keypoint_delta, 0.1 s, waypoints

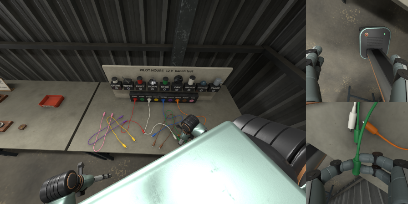R 217 730 210, 9 99 -9, 72 0 70, 6, tips 0 -13 128, 12 11 130, -12 11 130. L -302 667 -19, 1 100 0, 93 -1 36, 126, tips 0 75 145, 12 -74 147, -12 -74 147. Base. Head -26 53. Camera 799, 0 80 60, 100 0 0

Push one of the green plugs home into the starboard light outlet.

R497498472513500507496500504t500517489i500485491m500485492 L500500500500500499500500498 B500500500 E502499
